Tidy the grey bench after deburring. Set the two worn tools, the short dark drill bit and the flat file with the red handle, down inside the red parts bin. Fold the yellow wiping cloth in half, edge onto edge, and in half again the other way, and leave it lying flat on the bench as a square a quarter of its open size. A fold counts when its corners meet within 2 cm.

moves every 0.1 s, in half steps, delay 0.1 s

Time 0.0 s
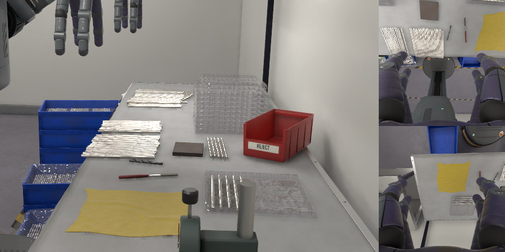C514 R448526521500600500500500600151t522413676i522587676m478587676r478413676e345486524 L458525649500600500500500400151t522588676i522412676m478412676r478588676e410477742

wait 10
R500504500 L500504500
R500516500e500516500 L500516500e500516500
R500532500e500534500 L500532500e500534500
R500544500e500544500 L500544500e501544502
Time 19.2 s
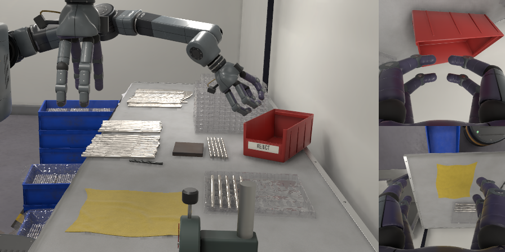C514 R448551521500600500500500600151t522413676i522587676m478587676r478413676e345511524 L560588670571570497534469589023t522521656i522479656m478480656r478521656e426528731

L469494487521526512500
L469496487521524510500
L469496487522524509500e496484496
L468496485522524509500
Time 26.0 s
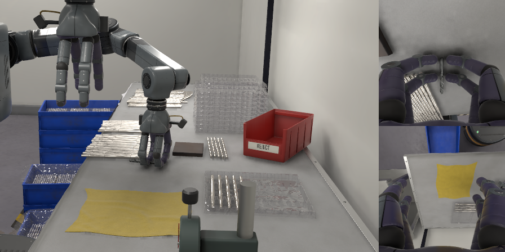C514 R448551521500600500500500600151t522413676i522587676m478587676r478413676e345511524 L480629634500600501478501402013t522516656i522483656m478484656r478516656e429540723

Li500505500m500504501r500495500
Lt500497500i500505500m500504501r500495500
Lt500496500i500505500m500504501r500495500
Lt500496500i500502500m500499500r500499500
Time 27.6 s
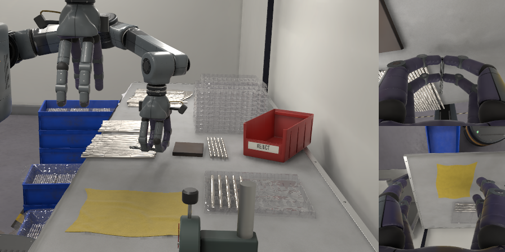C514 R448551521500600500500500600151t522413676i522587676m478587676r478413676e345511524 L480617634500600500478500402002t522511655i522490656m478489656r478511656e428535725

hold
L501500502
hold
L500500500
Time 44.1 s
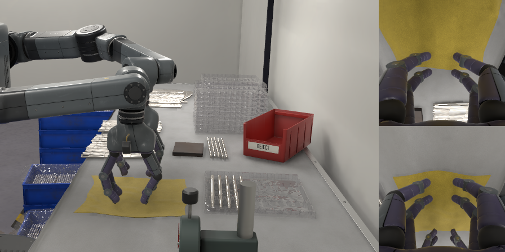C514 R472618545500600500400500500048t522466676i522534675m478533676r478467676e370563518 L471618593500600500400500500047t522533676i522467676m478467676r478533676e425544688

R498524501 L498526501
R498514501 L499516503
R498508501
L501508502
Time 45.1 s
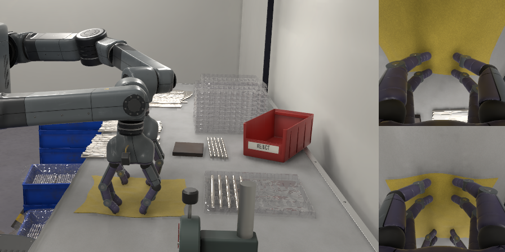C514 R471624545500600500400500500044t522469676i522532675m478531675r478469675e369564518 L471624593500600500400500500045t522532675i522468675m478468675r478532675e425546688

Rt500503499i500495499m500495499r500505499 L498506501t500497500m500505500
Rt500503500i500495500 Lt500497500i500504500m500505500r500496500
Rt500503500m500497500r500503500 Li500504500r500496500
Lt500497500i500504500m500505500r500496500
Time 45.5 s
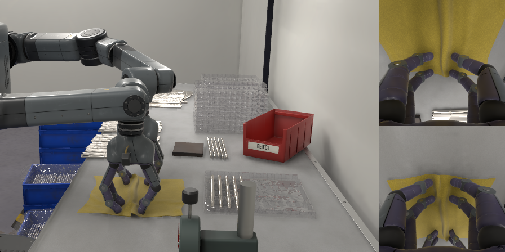C514 R471624545500600500400500500036t522472675i522527674m478525674r478474674e369564518 L471624593500600500400500500036t522528675i522473675m478471675r478527675e425546688

Rt500503500i500496500m500497500r500503500 Lm500505500
Rt500503500 Lt500497500i500503500r500497500
Ri500496500m500497500r500503500 Lt500497500i500503500m500504500r500497500
Rt500503500i500496500r500503500 Li500503500m500504500r500497500
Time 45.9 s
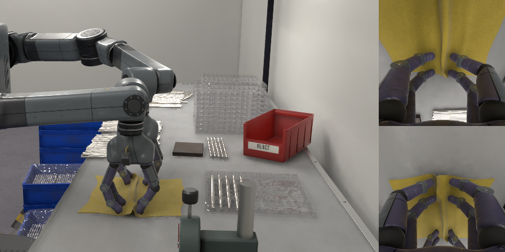C514 R471624545500600500400500500030t522476675i522524675m478522674r478478675e369564518 L471624593500600500400500500028t522524675i522477675m478475675r478523675e425546688

Ri500496500m500498500 Lt500497499i500504499m500505499r500497499
Rt500503500i500496500m500498500r500503500 Lr500497499
Rt500503500i500496500m500497500 Lt500498500
Rr500502500 L500504500i500502500r500498500
Rt500503499i500496499m500497499r500502499 Lm500502500
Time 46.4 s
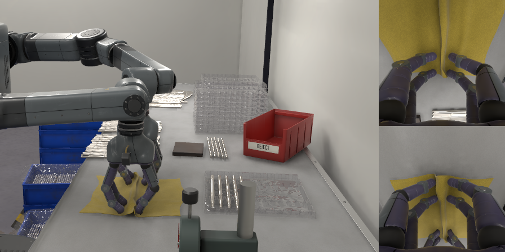C514 R472624545500600500400500500024t522478675i522521675m478520674r478481675e369564518 L471624593500600500400500500024t522522674i522479674m478478674r478521674e425546688

Rt500503499r500503499 Lt500498500i500502500m500502500r500498500
Rm500498500 Lm500502500
Ri500498500 Lm500502500
Rt500502500r500501500 Lt500498500i500501500m500502500r500498500
Rm500499500 Li500501500
Rt500502500i500498500 Lt500498500i500502500m500502500
Rm500498500r500501500 Lt500498500
Rt500502500 Lr500499500
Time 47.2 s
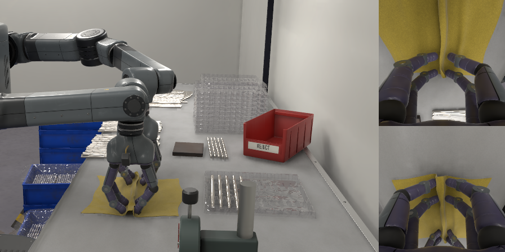C514 R471624545501600500400501500016t522482674i522517674m478516674r478484674e369564518 L471624593500600500400500500018t522520675i522483674m478482674r478517674e425546688

Rr500501500 Lt500498500i500501500m500502500
Rt500502500i500498500r500501500 Lt500498500i500501500r500498500
Rm500499500r500502500
Rt500502500 Lt500497500i500501500
Rt500502500i500498500m500498500 Li500502500m500502500
Lr500499500
Rt500502500r500501501 Lt500497500m500502500r500498500
Rt500502500i500498500m500499500 Li500501500
Rm500499500r500502500 Li500502500m500502500r500498500
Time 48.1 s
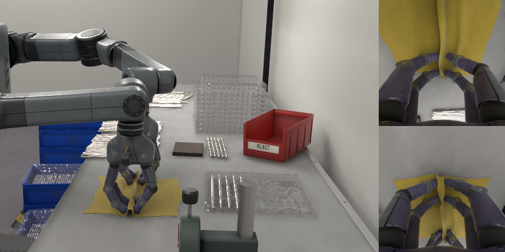C514 R472624545501600500400501500010t522485675i522514674m478513674r478487674e369564518 L471624593500600500400500500012t522517675i522486674m478486674r478514674e425546688

Rt500503500i500498500m500498500 Lt500497500r500498500
Rr500502499 Li500502500m500502500
Ri500498500 Lr500498500
Rt500503500m500498500r500502500 Lt500497500i500502500m500502500r500498500
Rt500503499i500498499r500502500
Rr500502500 Lt500497499i500502500m500502500r500498500
Rt500503499i500498499m500498499 Lt500497499i500502500m500502500r500497500
Rt500502500r500502500 Lt500497499m500502499
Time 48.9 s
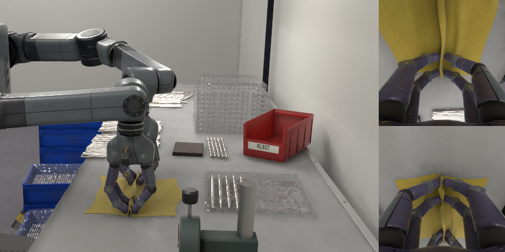C514 R472624545501600500400501500003t522488674i522510673m478510674r478490674e369564518 L471624593500600500400500500004t522513675i522490674m478489674r478511674e425546688

Ri500499500 Lr500498499
Lt500498500i500501500m500502500r500497499
Ri500498500r500502499
Rm500497499
R498500501 L501500502i500502499m500503499r500497499
R500496500t500502499 L501496502
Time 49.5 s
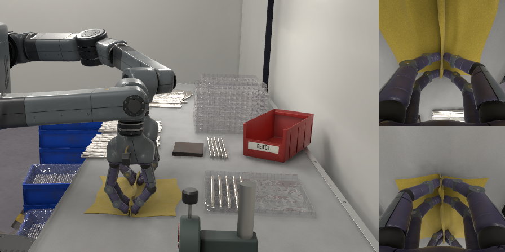C514 R472624545501600500400501500002t522489675i522510674m478510674r478490674e369564518 L471624593500600500400500500001t522511675i522491674m478489674r478511674e425546688

R500492500r500503499 L501492502
R498486501 L500486500
R498480501 L500480500
R500478500 L500478500
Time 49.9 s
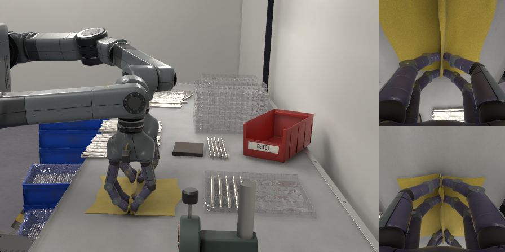C514 R471621545500600500400500500002t522489675i522510674m478510674r478490674e369563518 L471621593500600500400500500000t522511675i522491674m478489674r478511674e425545688

R500474500 L500474500t500498500i500502500
R500476500 L500478500
Lm500503499
Lt500498499i500503499m500504499r500496499
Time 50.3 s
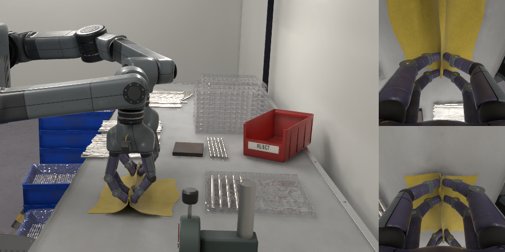C514 R471617545500600500400500500002t522489675i522510674m478510674r478490674e369563518 L471617593500600500400500500000t522510675i522491675m478489674r478511674e425543688

L500500500
hold
L498498501
R503480501500498500500 L496480502500498500500
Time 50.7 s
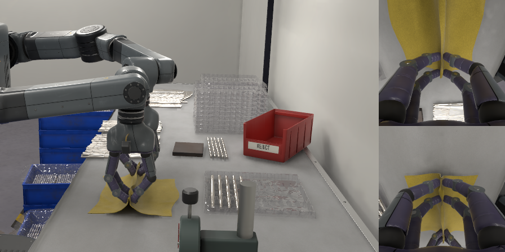C514 R471617545500600500400500500002t522489675i522510674m478510674r478490674e369563518 L471617593500600500400500500000t522510675i522491675m478490675r478511675e425543688

R505450502500494500500 L496452500500494500500
R507432501500492500500 L494432501500492500500
R507428501500490500500 L492428502500492500500e493460504
R509432500498490501500 L491432500500490500500
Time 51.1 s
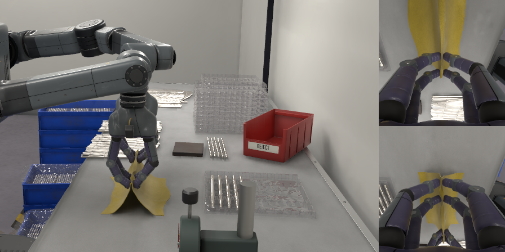C514 R473604545500600500400500494002t522489675i522510674m478510674r478490674e373561519 L470604593500600500400500495000t522510675i522491675m478490675r478511675e424536689

R510440502499488503500 L489440496501488502500
R513450500499484503500 L487450496500484504500
R517458498498482505500 L484460495500482504500
R518472500499478507500e538492517 L483472493498478505500
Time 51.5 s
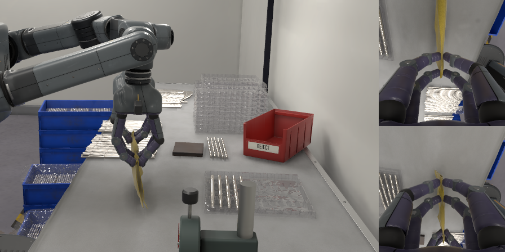C514 R475593545499600500401499485002t522489675i522510674m478510674r478490674e377560521 L467593592498600500401498484000t522510675i522491675m478490675r478511675e423532688

R521484501497474508500e539492519 L479484490497474508500
R523492502496470509500e539494520 L478492487498470510500
R526498503496468509500e542486521 L476498483497470513500
R524500504496470509500e533472517 L476500483495470512500
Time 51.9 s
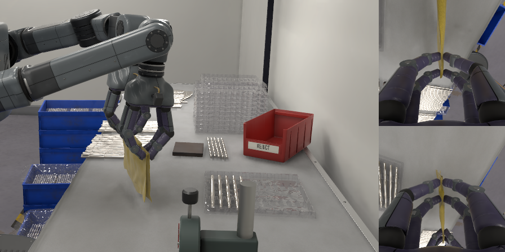C514 R481590545491600497408490461002t522489675i522510674m478510674r478490674e388558526 L461590589491600497408491462000t522510675i522491675m478490675r478511675e422532687

R523500506494470510500e531468518 L475500481494468510500
R522498509493468508500e530472519 L477498480494468510500e503502505
R520500508493468508500e525476519 L477500480494468510500e504506509
R518500509493468508500e525476519 L478502479493468508500
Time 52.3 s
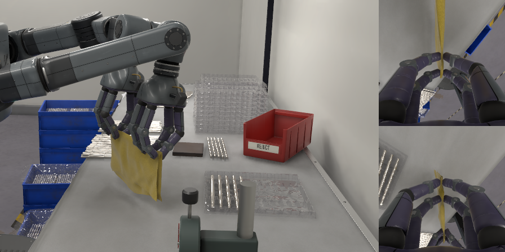C514 R485590546486598490419483443002t522489675i522510674m478510674r478490674e394553529 L457590585486599490419483443000t522510675i522491675m478490675r478511675e422532688

R520500512493468508500e526480520 L479500477493470508500
R518500513492468506500e522482518 L481500476491470509500
R515500512492470506500e517486516 L480500474491468509500
R513500516492470506500e517490516 L482500473490468507500
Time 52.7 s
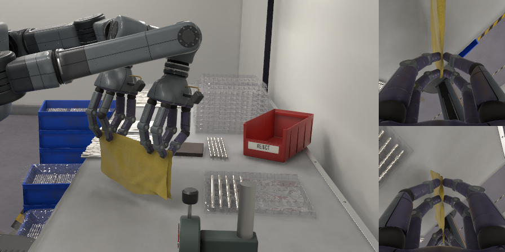C514 R489590548483597481437474427002t522489675i522510674m478510674r478490674e399548534 L452590579483597481437474427000t522510675i522491675m478490675r478511675e424534690

R512500519489468505500e513488513 L482500473490468507500
R512498519488468504500e510480511 L484498472489468505500
R509498518491468504500e510474511 L484500472489470505500
R507500519491468504500e501474506 L486502471489470505500
